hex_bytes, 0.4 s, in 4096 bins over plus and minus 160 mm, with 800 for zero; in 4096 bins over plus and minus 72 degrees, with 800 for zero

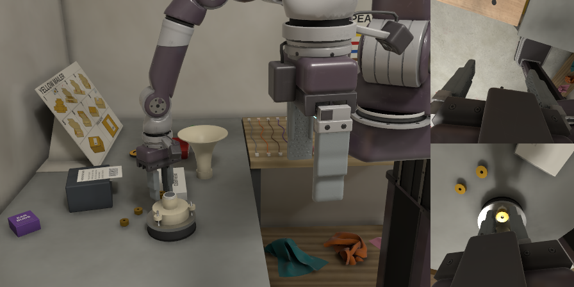R -144 501 995, -1 100 -1, 74 1 67, 28. L 99 204 455, 1 100 0, -9 0 100, 94. Base. Camera 1399, -1 36 93, 100 3 0

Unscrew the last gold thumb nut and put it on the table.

8027FC7FC7FF801DB9B4E800800800800800800000800800800
